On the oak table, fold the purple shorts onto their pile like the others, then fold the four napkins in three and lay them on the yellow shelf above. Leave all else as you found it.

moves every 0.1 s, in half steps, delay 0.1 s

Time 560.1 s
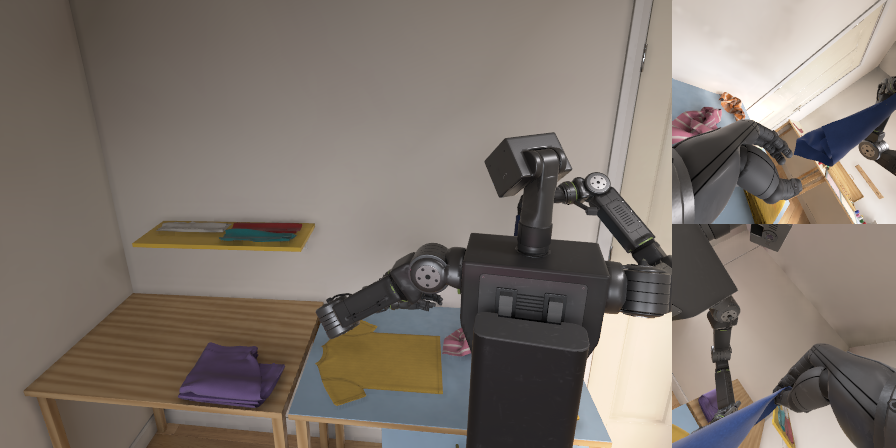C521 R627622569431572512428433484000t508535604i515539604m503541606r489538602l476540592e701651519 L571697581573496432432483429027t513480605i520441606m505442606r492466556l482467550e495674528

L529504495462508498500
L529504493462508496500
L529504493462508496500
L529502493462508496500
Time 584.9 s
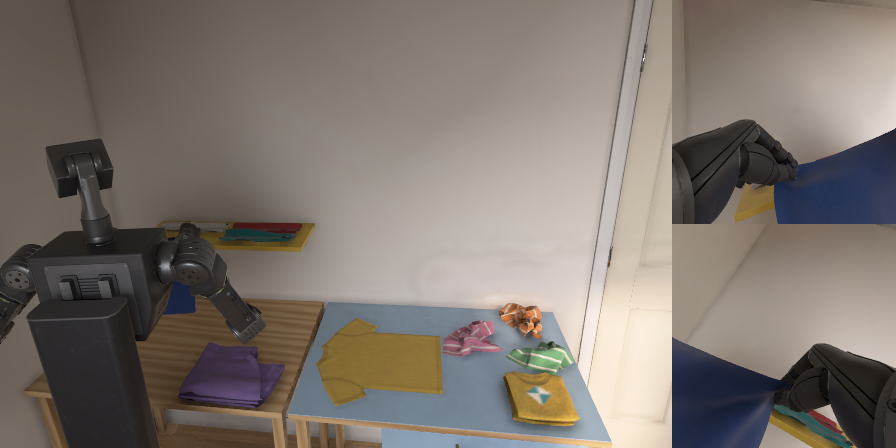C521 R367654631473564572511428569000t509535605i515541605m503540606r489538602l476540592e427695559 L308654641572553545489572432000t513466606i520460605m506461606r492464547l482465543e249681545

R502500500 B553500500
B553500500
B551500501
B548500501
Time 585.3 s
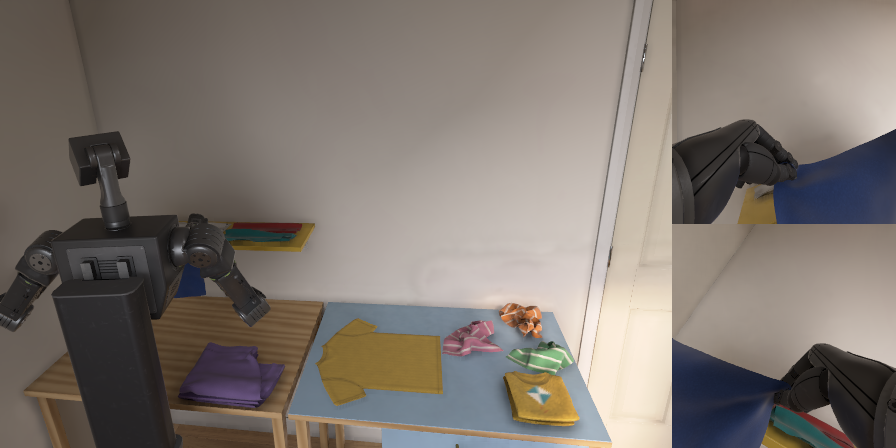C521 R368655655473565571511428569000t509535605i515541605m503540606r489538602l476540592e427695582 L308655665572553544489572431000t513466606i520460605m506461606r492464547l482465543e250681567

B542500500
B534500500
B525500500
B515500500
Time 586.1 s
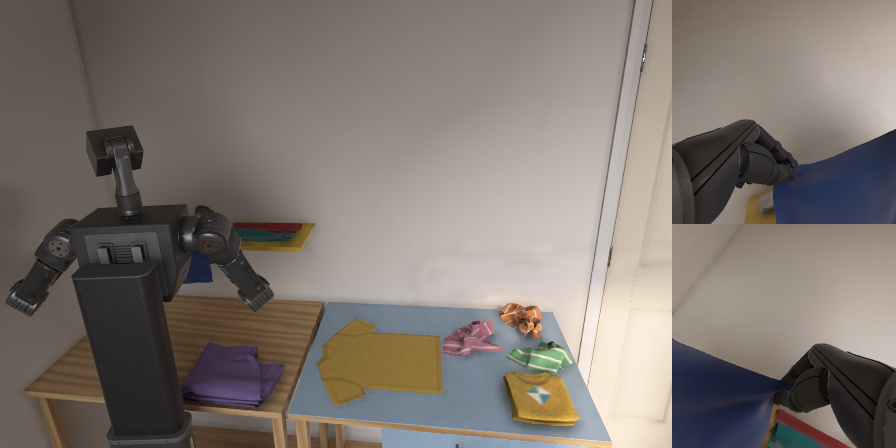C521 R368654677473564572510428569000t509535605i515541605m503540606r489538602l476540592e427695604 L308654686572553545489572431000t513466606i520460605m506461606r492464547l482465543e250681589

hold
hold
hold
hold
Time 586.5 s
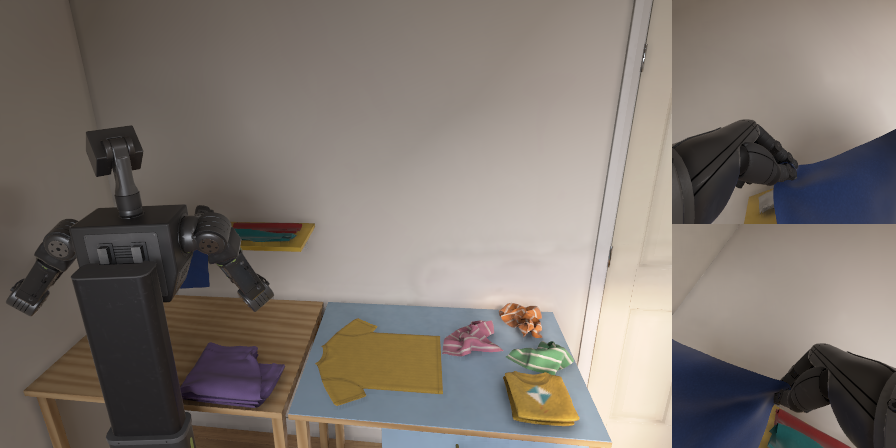C521 R368655678473565571511428569000t509535605i515541605m503540606r489538602l476540592e427695604 L308655687572553544489572431000t513466606i520460605m506461606r492464547l482465543e250681589

hold
hold
hold
hold
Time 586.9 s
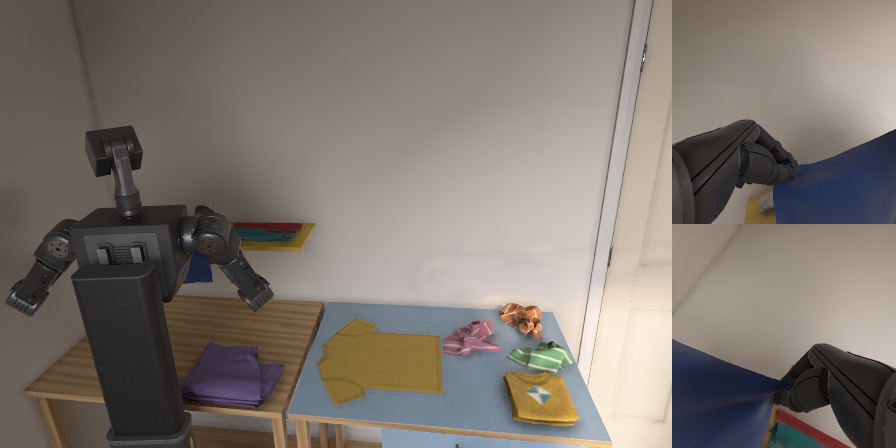C521 R368654677473565571510428569000t509535605i515541605m503540606r489538602l476540592e427695604 L308654686572553545489572431000t513466606i520460605m506461606r492464547l482465543e250681589

hold
hold
hold
hold
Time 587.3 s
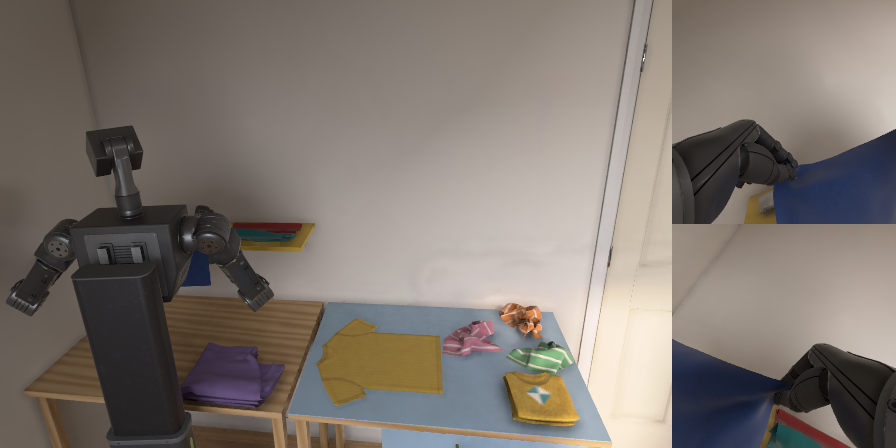C521 R368655677473565571511428569000t509535605i515541605m503540606r489538602l476540592e427695604 L308654687572553545489572431000t513466606i520460605m506461606r492464547l482465543e250681589

hold
hold
hold
hold
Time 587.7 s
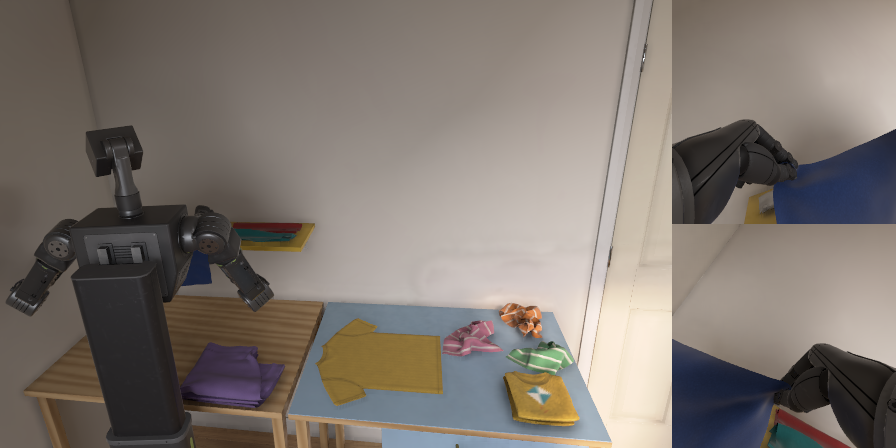C521 R368655677473565571511428569000t509535605i515541605m503540606r489538602l476540592e427695604 L308654687572553545489572431000t513466606i520460605m506461606r492464547l482465543e250681589

hold
hold
hold
hold
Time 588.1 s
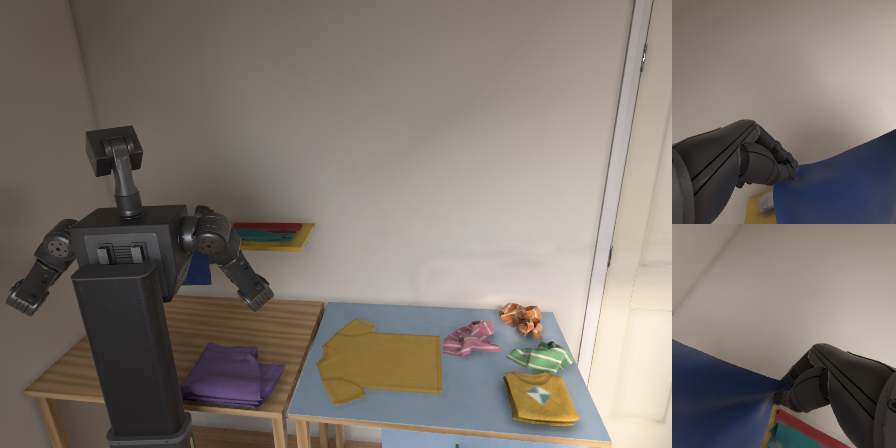C521 R368655677473565571511428569000t509535605i515541605m503540606r489538602l476540592e427695604 L308654686572553545489572431000t513466606i520460605m506461606r492464547l482465543e250681589

hold
hold
hold
hold
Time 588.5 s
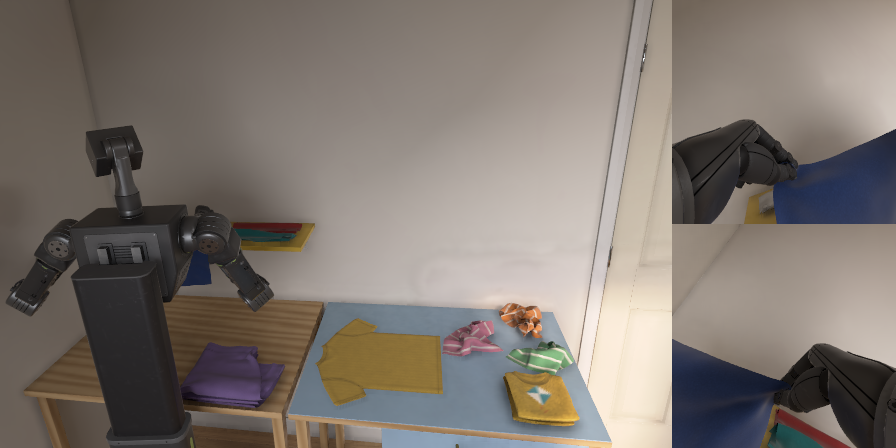C521 R368655677473565571511428569000t509535605i515541605m503540606r489538602l476540592e427695604 L308654687572553545489572431000t513466606i520460605m506461606r492464547l482465543e250681589

hold
hold
hold
hold
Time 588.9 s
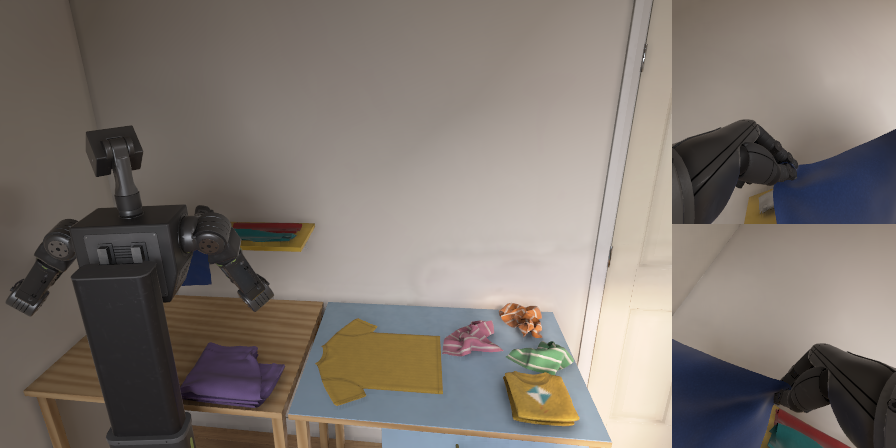C521 R368655677473565571511428569000t509535605i515541605m503540606r489538602l476540592e427695604 L308654686572553545489572431000t513466606i520460605m506461606r492464547l482465543e250681589

hold
R502492498502500500500 L502492498
R502486498 L500486498502500500500
R502476498504500500500 L500476498504500498500
R500468498506498501500 L500468498506500499500
R498462498508498501500e481498514 L500462500506500499500
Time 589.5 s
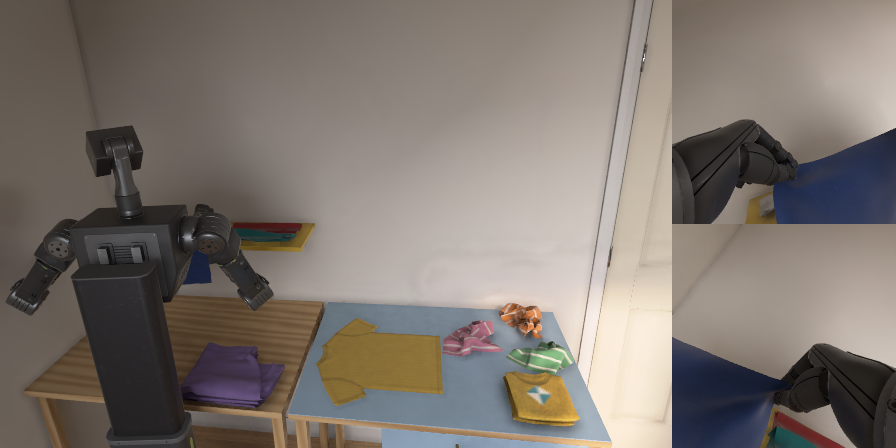C521 R368653677473564572511428568000t509535605i515541605m503540606r489538602l476540592e426694605 L308653687572553545489573432000t513466606i520460605m506461606r492464547l482465543e250681590

R498458498508498501500e469502511 L498458500508502499500
R498456498508498503500e467500513 L498456500
R500456498508498501500 L498456500506500499500
R498456498508498501500 L498454500508500499500
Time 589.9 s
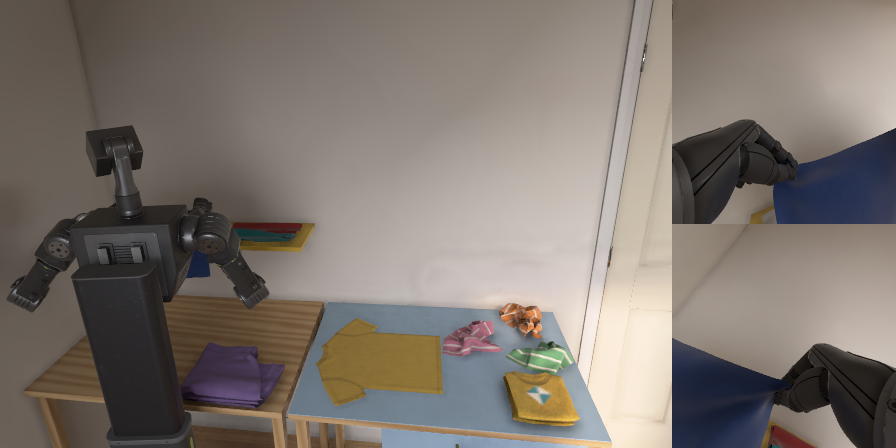C521 R367646678472561574510425565000t509535605i515541605m503540606r489538602l476540592e422694608 L308646687573550547490575435000t513466606i520460605m506461606r492464547l482465543e249679592

R500456500506500501500 L500454500
R500456500506500501500e498476540 L500454502508500499500
R498456500506500501500e500474542 L498456502
R498456500508500499500e498474538 L498454502506500499500
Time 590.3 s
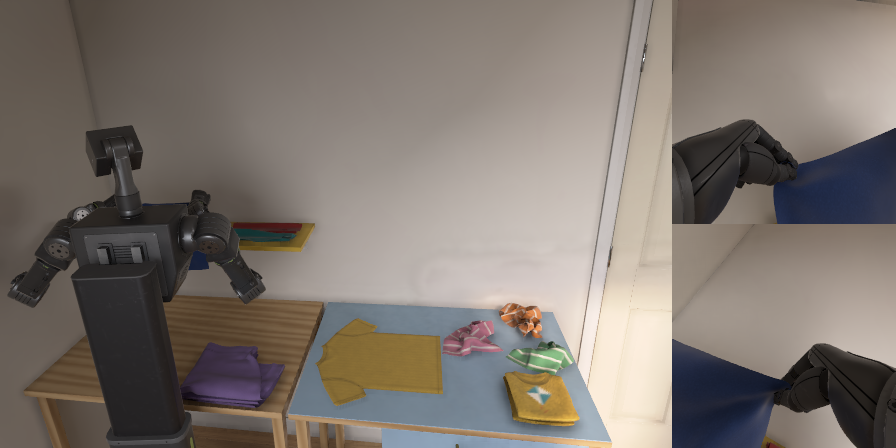C521 R367638678471558577510422562000t509535605i515541605m503540606r489538602l476540592e420691613 L307638688573548548490578438000t513466606i520460605m506461606r492464547l482465543e248677596

R498454500e488476535 L498454502506502499500
R498452500506500499500e483476532 L498452502508502499500
R498452500506500501500e463486525 L498452502508500499500
R498452502508502501500e444494517 L498452502506500499500
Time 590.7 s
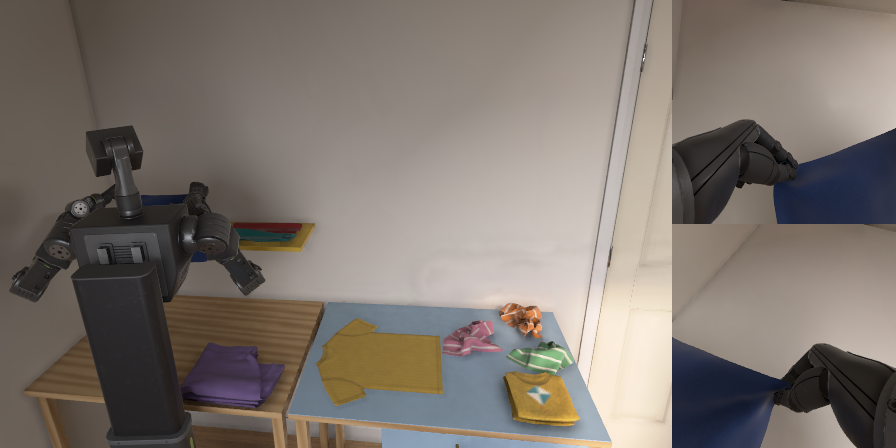C521 R366630679472555579509420559000t509535605i515541605m503540606r489538602l476540592e418687620 L306630689574546550490580441000t512466606i520460605m506461606r492464547l482465543e248674600

R496454502508502499500e433498511 L498454504506500499500
R496456504e431496507 L496454504
R496458504504500498500e431492505 L495458506506500501500
R497462506e435490506 L497462506504500500500
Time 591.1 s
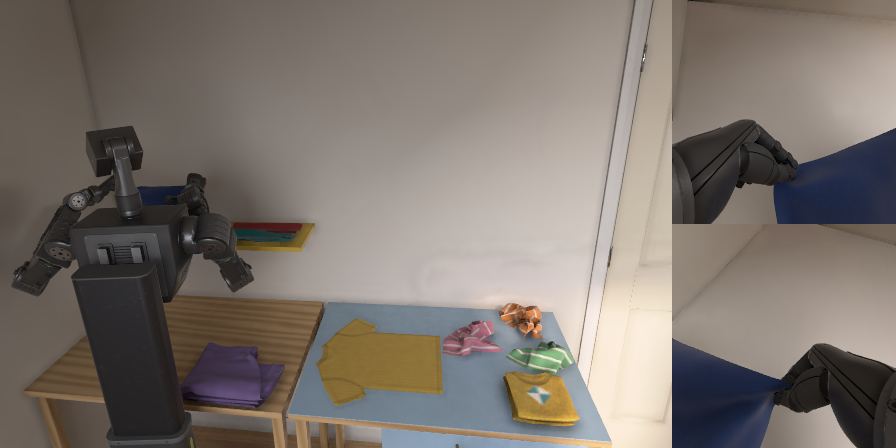C521 R365622680473552581509418556000t509535605i515541605m503540606r489538602l476540592e408686622 L305622690574543551491582444000t512466606i520460605m506461606r492464547l482465543e247671604

R499464508e439488506 L499466510
R498468516e449482511 L498466516500500500500
R498468524500502500500e458476516 L497466526
R499472534498502500500e476472524 L499470534498500500500
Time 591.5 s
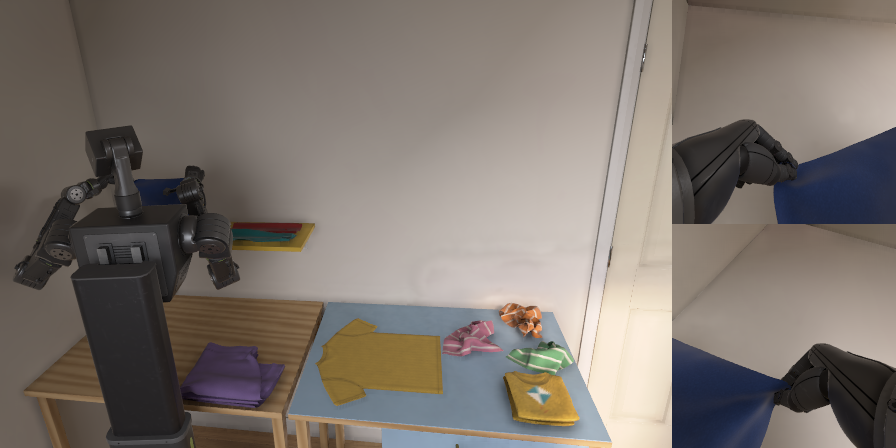C521 R364616682473552581509417556000t509534605i515541605m503540606r489538602l476540592e397683624 L304616692574543551490583445000t512466606i520460605m506461606r492464547l482465543e247668608

R500474538498502500500e493468529 L500474540496500500500
R504480541496502502500e515468534 L504480541
R506486541496502502500e533468533 L506486539496498502500
R508490539e545470531 L508490537496498502500
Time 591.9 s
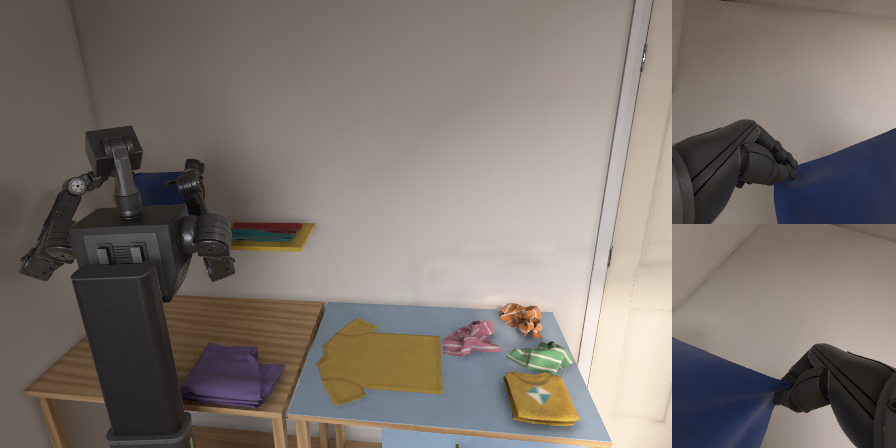C521 R363611689474553580509418557000t509535605i515541605m503540606r489538602l476540592e394678628 L303611699575544550490582443000t512466606i520460605m506461606r492464547l482465543e249664615

R510494537496502500500e549472529 L508494537496498502500
R511498535e548472525 L508496537496500502500
R510500537494502501500e536476522 L510500537496500502500
R510500539494500501500e534476519 L508500539494498501500
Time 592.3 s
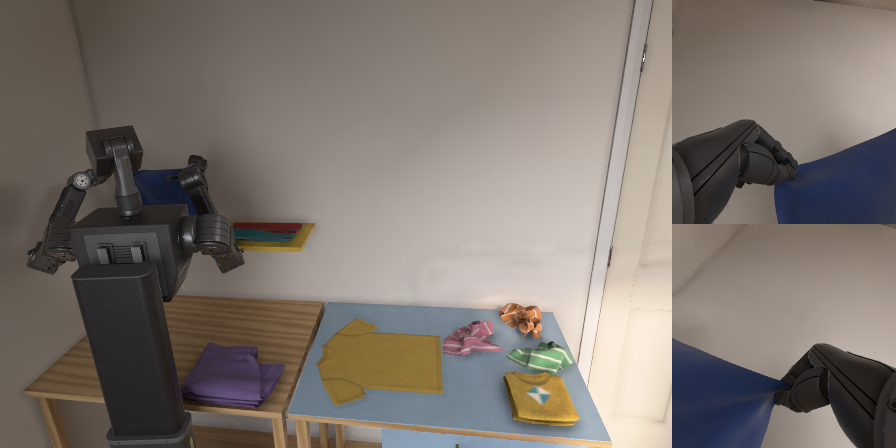C521 R364610696475555579510420559000t509535605i515541605m503540606r489538602l476540592e402673634 L305610706574546549490580441000t512466606i520460605m506461606r492464547l482465543e252661621

R510500539494500501500e536472520 L510502539494498501500
R510502539494500501500e542470518 L510500539494498501500
R512502539494500501500e545468516 L512502539494500501500
R512504537494500501500e545466516 L510504537494500501500
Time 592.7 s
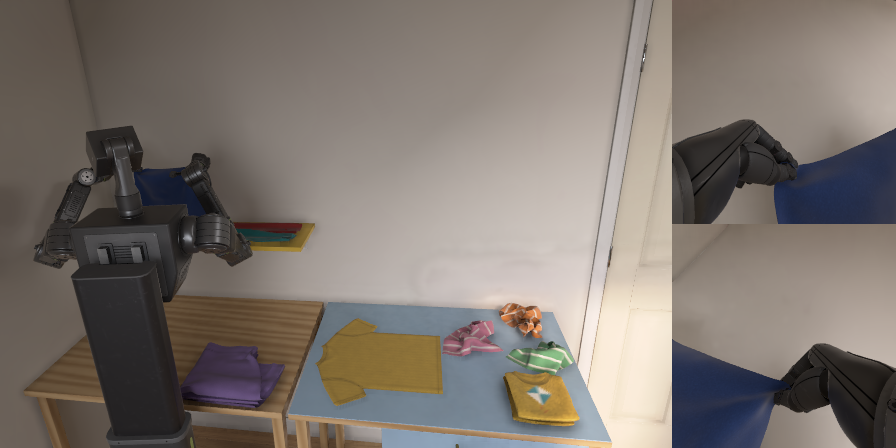C521 R365611704475559577511423562000t509535605i515541605m503540606r489538602l476540592e409668637 L306611714574548547489577438000t513466606i520460605m506461606r492464547l482465543e256658626

R511504535494500501500e541468514 L509504535494500501500
R509502527e533472511 L507504529
R508502519e525476509 L506502521
R505502509498500500500 L505500509498498500500
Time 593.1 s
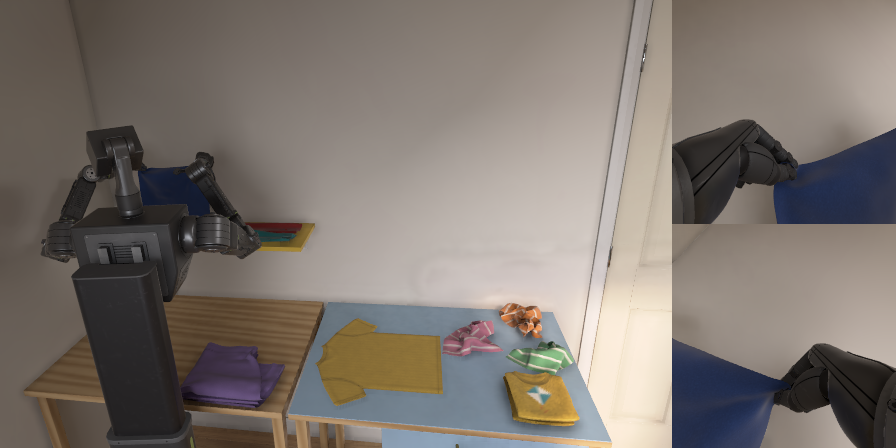C521 R367612711475561575511425565000t509535605i515541605m503540606r489538602l476540592e416663640 L307612721574551545488575435000t513466606i520460605m506461606r492464547l482465543e260656631

hold
hold
R502498496
hold
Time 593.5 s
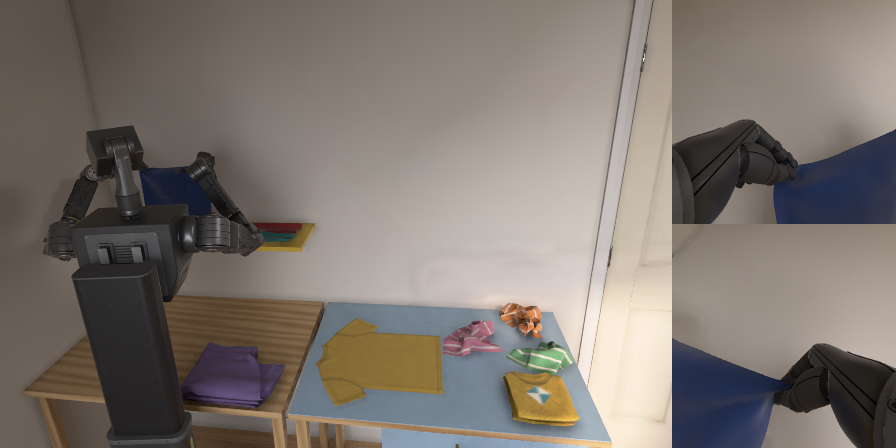C521 R367612712475562574511426566000t509535605i515541605m503540606r489538602l476540592e418661640 L307612723573551545489574434000t513466606i520460605m506461606r492464547l482465543e260655631

hold
hold
hold
hold
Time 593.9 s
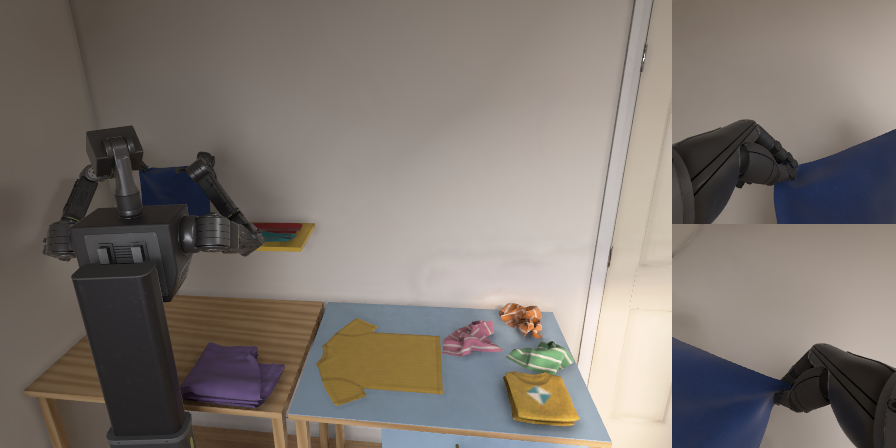C521 R367612712475562574511426566000t509535605i515541605m503540606r489538602l476540592e418661640 L307612723573551545489574434000t513466606i520460605m506461606r492464547l482465543e260655631

hold
hold
hold
hold
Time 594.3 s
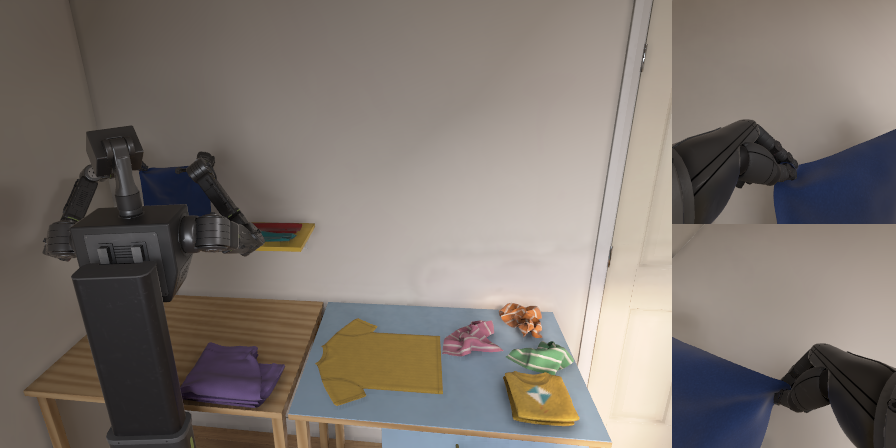C521 R367612712475562574511426566000t509535605i515541605m503540606r489538602l476540592e418661640 L307612723573551545489574434000t513466606i520460605m506461606r492464547l482465543e260655631

hold
hold
hold
hold
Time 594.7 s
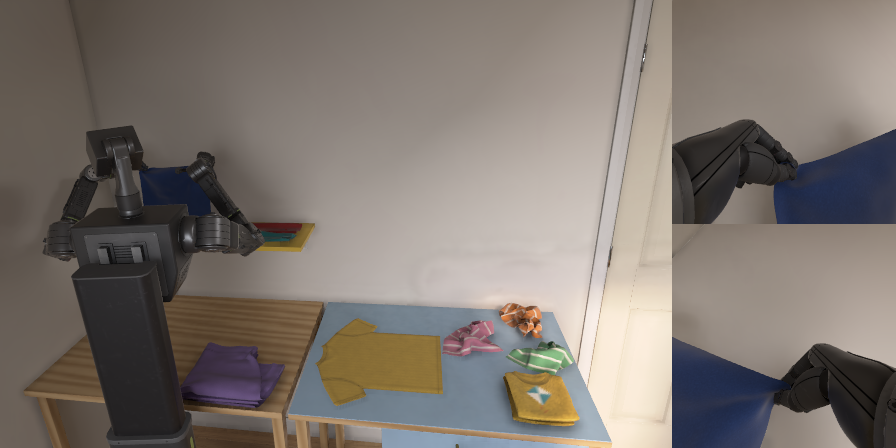C521 R367612712475562574511426566000t509535605i515541605m503540606r489538602l476540592e418661640 L307612723573551545489574434000t513466606i520460605m506461606r492464547l482465543e260655631

hold
hold
hold
hold
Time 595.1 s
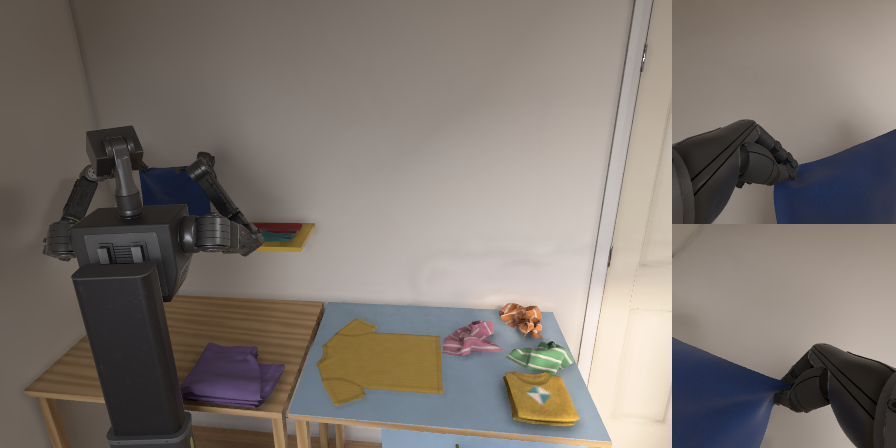C521 R367612712475562574511426566000t509535605i515541605m503540606r489538602l476540592e418661640 L307612723573551545489574434000t513466606i520460605m506461606r492464547l482465543e260655631

hold
hold
hold
hold
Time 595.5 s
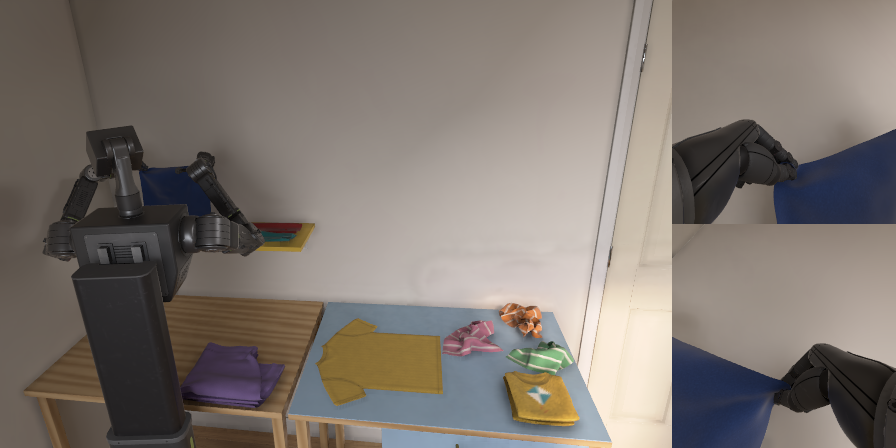C521 R367612712475562574511426566000t509535605i515541605m503540606r489538602l476540592e418661640 L307612723573551545489574434000t513466606i520460605m506461606r492464547l482465543e260655631

hold
hold
hold
hold
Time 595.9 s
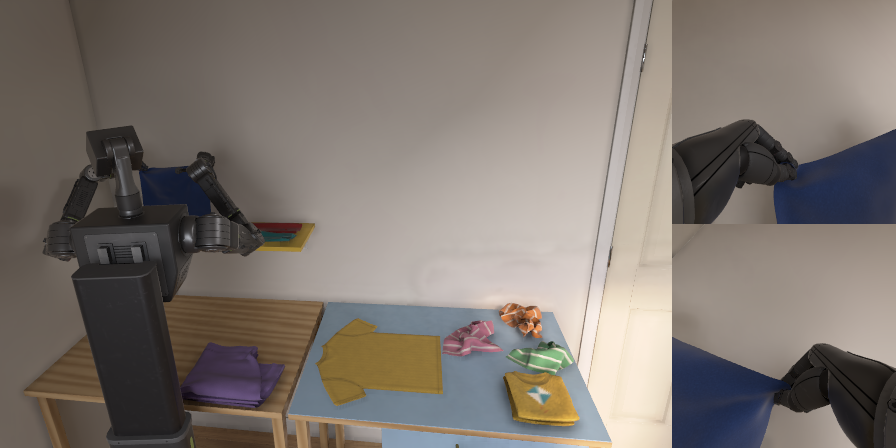C521 R367612712475562574511426566000t509535605i515541605m503540606r489538602l476540592e418661640 L307612723573551545489574434000t513466606i520460605m506461606r492464547l482465543e260655631

hold
R504502500e506496501 L502502500500500502500
R506504505498502500500e512492501 L502506504
R505512509e518494500 L503512506498500502500
R505518509496500502500e518494500 L505516507
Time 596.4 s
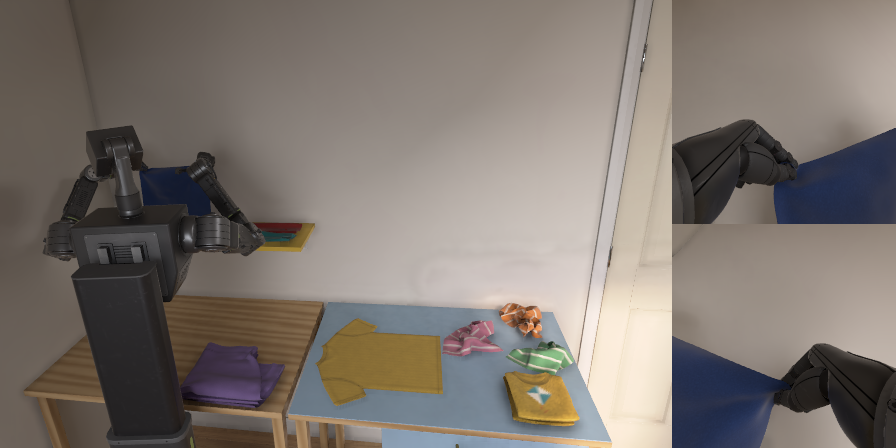C521 R367613713475562574511426566000t509535605i515541605m503540606r489538602l476540592e419661640 L307613723573551545488574434000t513466606i520460605m506461606r492464547l482465543e261655632

R504522502e515504495 L504522502498500502500
R503524494e509510493 L503524494498500502500
R500526484498500500500 L500526484496500502500
R498526480498500500500 L498526478
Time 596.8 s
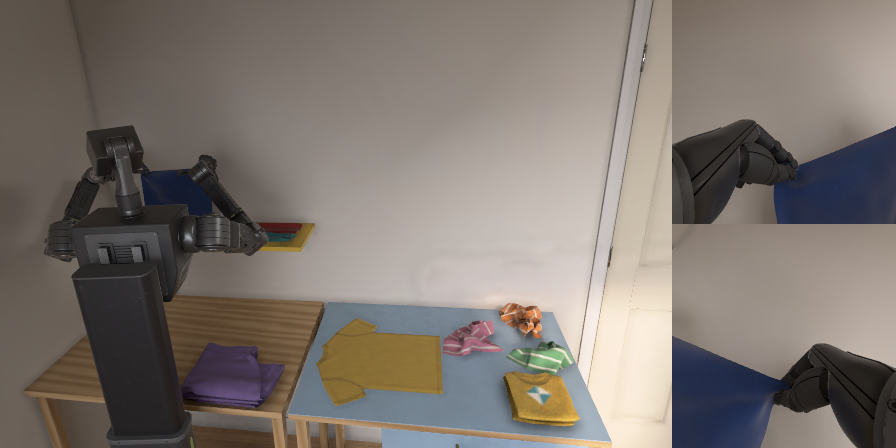C521 R368617714475563573512427567000t509535605i515541605m503540606r489538602l476540592e421661640 L308617724573553544488573433000t513466606i520460605m506461606r492464547l482465543e261656631

R498526478 L496526478
R498526478498500502500 L498526478
R500526478 L500526478498500500500
R500526478496500500500 L500524478
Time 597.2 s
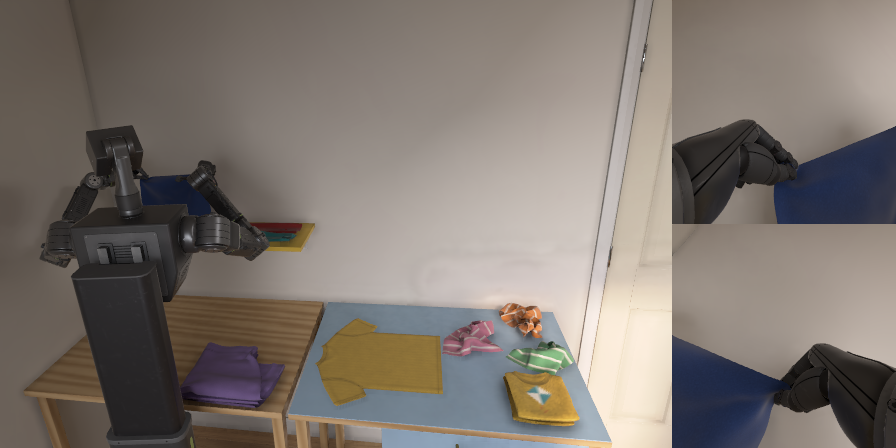C521 R367621711475564572512428568000t509535605i515541605m503540606r489538602l476540592e422665638 L307622721572553544488572432000t513466606i520459605m506461606r492464547l482465543e259660628

R498524478 L500522478
R498524478498500500500e491526485 L498524478498502502500
R498524478 L498524476
R498524476498500502500 L498524476
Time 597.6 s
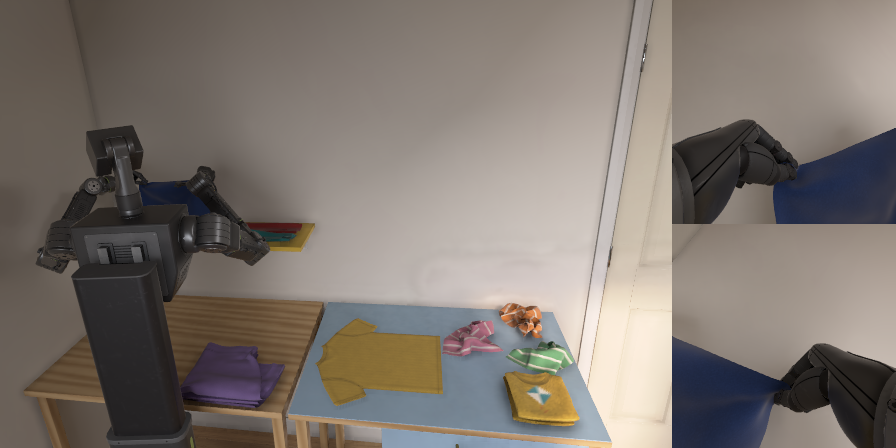C521 R366626708475565572512429569000t509535605i515541605m503540606r489538602l476540592e422669635 L306626718572554543488572431000t513466606i520459605m506461606r492464547l482465543e257663624

R498522476 L498522476498500500500
R498522476 L498522476
R498522476 L498522476
R498522476498500500500 L499522474
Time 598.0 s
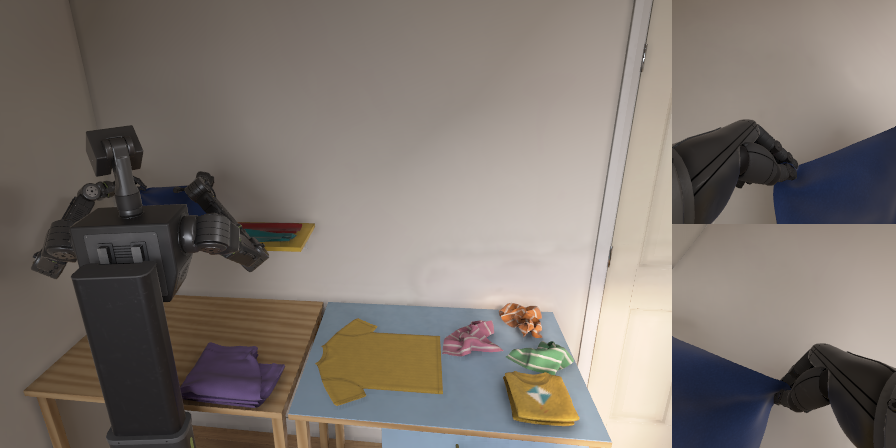C521 R365630703474566571512430570000t509535605i515541605m503540606r489538602l476540592e422673632 L306631714572554542488571430000t513466606i520459605m506460606r492464547l482465543e255666620

R499522474 L499520474
R497522474 L499520474498500502500
R499522472 L499522474
R499522474 L499520472
